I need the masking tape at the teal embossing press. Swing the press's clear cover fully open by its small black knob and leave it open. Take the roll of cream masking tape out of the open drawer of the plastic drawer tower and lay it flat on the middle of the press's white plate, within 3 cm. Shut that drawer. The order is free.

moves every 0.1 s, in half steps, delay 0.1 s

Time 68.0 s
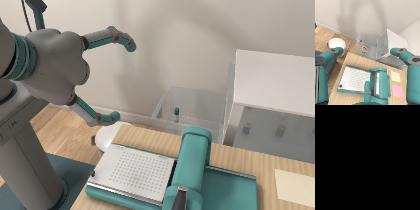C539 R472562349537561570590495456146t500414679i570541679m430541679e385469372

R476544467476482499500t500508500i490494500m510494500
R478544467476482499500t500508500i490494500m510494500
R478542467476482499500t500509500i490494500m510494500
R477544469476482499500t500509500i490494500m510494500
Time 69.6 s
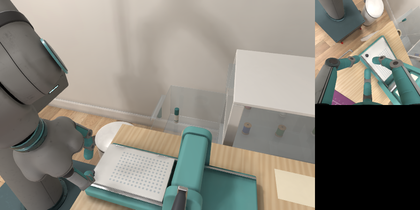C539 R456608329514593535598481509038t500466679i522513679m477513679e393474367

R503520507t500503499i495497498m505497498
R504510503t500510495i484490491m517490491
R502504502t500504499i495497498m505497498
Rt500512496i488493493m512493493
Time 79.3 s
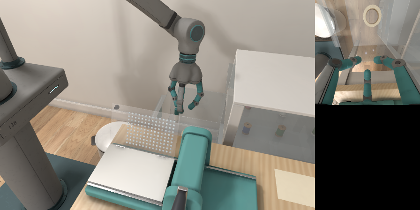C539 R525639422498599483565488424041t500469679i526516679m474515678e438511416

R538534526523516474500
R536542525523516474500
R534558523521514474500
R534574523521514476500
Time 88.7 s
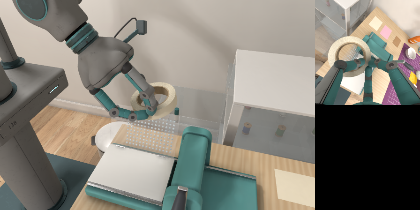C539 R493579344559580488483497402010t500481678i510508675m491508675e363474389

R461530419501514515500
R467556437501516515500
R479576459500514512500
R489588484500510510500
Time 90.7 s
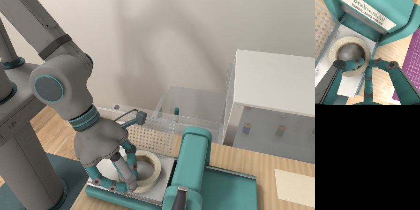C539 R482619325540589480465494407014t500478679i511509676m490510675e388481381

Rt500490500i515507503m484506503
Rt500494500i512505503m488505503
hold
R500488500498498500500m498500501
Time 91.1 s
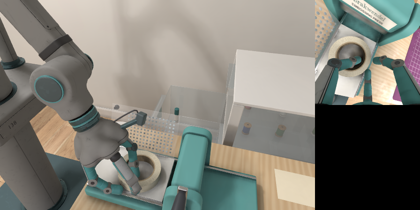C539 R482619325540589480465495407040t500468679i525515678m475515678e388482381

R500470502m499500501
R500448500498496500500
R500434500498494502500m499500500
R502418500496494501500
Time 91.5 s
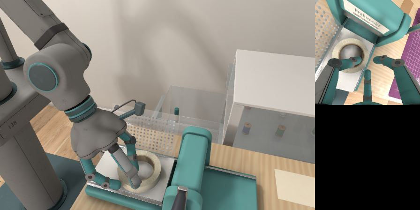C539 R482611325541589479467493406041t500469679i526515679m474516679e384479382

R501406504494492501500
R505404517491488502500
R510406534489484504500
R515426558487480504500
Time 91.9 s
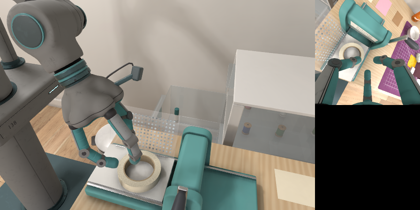C539 R483591328542588477475487404042t500469679i526515679m473516679e373475386

R521452579484476501500
R523480594481474502500
R525496601481472502500
R525508603484472501500
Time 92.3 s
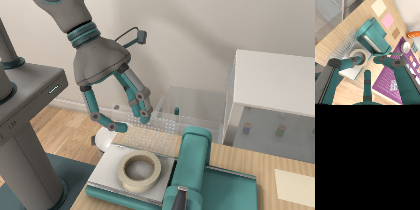C539 R487582346545585473492474404042t500469679i526515679m473516679e362474389

R525512603485472501500
R523518602484472501500
R519522601484472501500
R513530600485474501500
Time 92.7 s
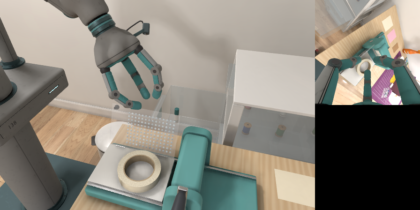C539 R492585368550582471512460409042t500469679i526515679m473516679e361477387

R510538598486474499500
R505548593486474499500
R499556589487476502500
R494564584487476502500
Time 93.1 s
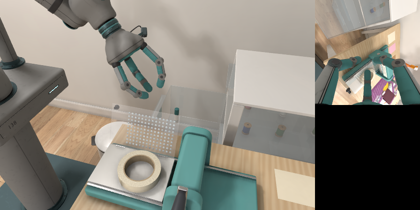C539 R494594389554579470528450418042t500469679i526515679m473516679e365481387

R489570577488478500500
R482576572490480500500
R479580567491482502500
R478582563491482502500
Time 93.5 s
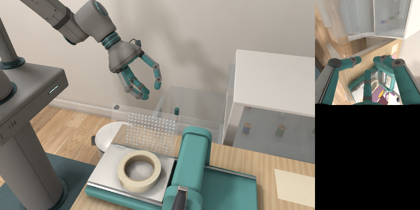C539 R491609406558576471540442429042t500469679i526515679m473516679e373486390

R478584563492482500500
R478584563492482500500
R476582563491482502500
R476582561491482502500
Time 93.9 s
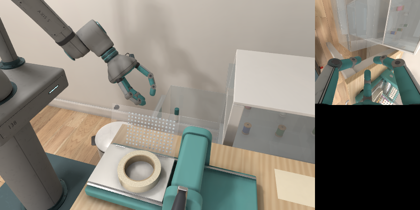C539 R487626420561574472549437439042t500469679i526515679m473516679e380494397

R476584561492482500500
R478584561492484500500
R478582561489484502500
R483580558491484502500
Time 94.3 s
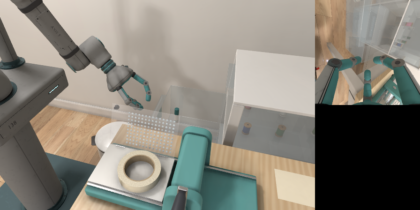C539 R482644433564572474555433451042t500469679i526515679m473516679e388505406

R488578551491484502500
R497576546491484502500
R504576542494486501500
R511576537494486501500
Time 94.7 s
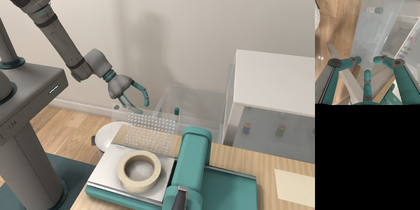C539 R480659444566571475560430461042t500469679i526515679m473516679e394518417

R519572530496488501500
R525570527496488501500
R530568522496490501500
R533566517496490501500
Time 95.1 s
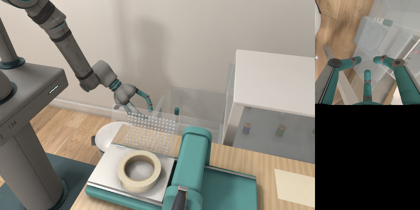C539 R485676452568570477564428471042t500469679i526515679m473516679e401532425

R536562515496490501500
R534558513496492501500e534554515
R529546510498494502500e532540514
R521534506500494502500e528526512
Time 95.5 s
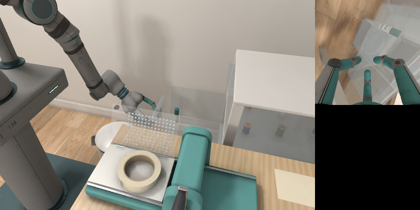C539 R492689456569569478565428478042t500469679i526515679m473516679e407545429

R513522505e519514506
R506512501500498500500
hold
hold
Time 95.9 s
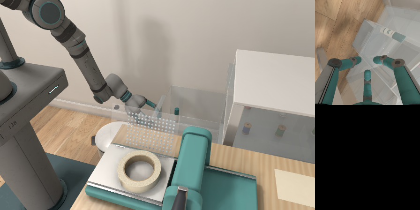C539 R494693457569569479566428480042t500469679i526515679m473516679e411549431

R507500497
R513500494
R520500492500500502500
R524500492
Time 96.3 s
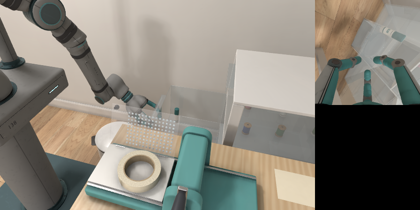C539 R496693456569569479566428480042t500469679i526515679m473516679e412550431

R532500490
R545500486i501501501m500501501
R558498483
R567498480i502502501
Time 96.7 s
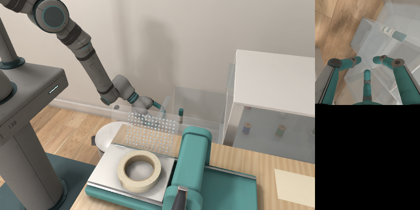C539 R504694453568570479567428480040t500469679i526514678m474514678e415551429

R576498478m499502501
R582498475i502503501m499503501
R584498475
R582498475
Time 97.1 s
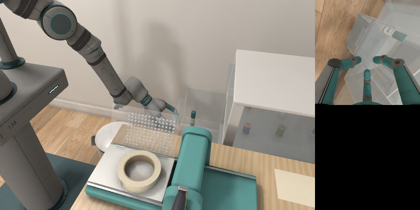C539 R521694448568570479567428480040t500469679i526514678m474514679e422555425

R582498475i502503501m499503501
R585498473i502503501
R585498473m499504501
R582498475i502503501
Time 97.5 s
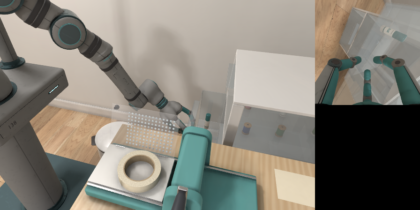C539 R537694443568570479567428480041t500469679i526515678m474515679e430561421

R580498477
R576498476
R569498479m499503501
R558498483i501503501
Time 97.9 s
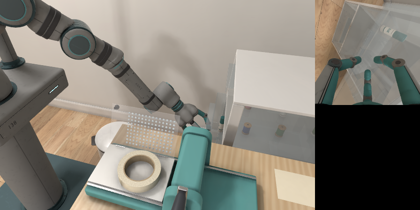C539 R556694437568570479567429480042t500469679i527516679m474516679e437568419

R547498487i501502501
R537500489
R526500493
R517500495m499501500
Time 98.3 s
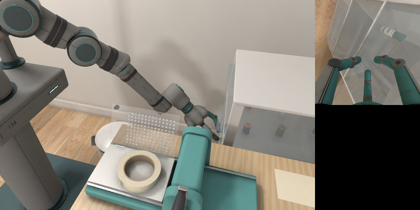C539 R566694435568570479567429480043t500469679i527516679m473516679e441573417

R513498496i501502501
R511498496
R509498496m499505502
Ri502506502m499506502
Ri502507503m499507502
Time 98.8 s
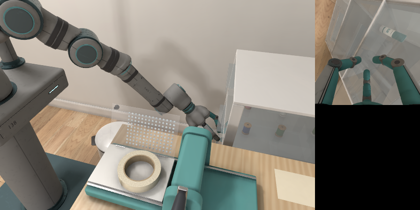C539 R567694435569570479567428480040t500469679i526512678m474512678e442575417

hold
R505498497t500494500i508511503m492512502
R492494500t500482500i521519502m480519502e502484500
R474486507t500477500i530524500m471524500
R457474514t500483500i530522498m471521499
R442468517i521515497m479514498
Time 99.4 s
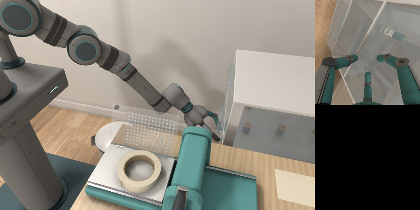C539 R564692435569570479567428480076t500453679i541526680m459526679e441571417

R433462520i500497500m499498500e476428510
R433456520i491491501m508491501e476422510
R437450519i489490501m511490501
R440452517i493494500
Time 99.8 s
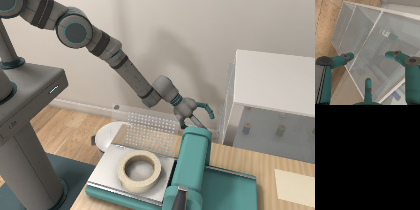C539 R552684439569569479566428480102t500445679i554533679m446534679e436557419

R450460515i497497500m503497500
R461472511
R475482505
R487490502
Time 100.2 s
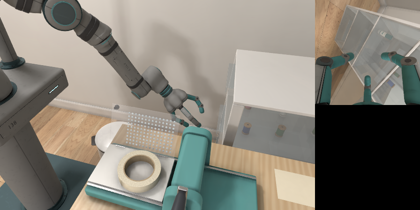C539 R541675442569569479566428480090t500445679i548528679m452528679e430545420

R494498501
R498498502
hold
hold
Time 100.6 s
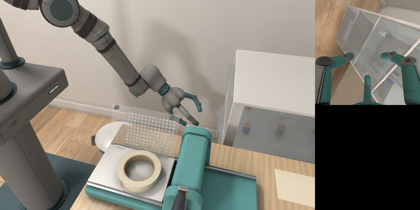C539 R539674443569570479567428480090t500445679i548527679m452528679e429543420

hold
hold
hold
hold
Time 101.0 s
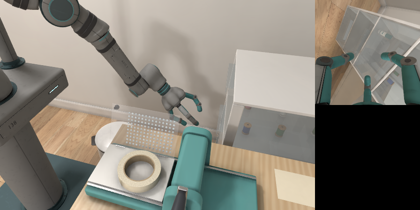C539 R539673443569570479567428480090t500445679i548527679m452528679e429543420

R500500500
hold
hold
hold
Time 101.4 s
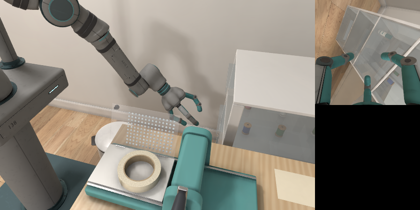C539 R539674443569570479567428480090t500445679i548527679m452528679e429543420

done
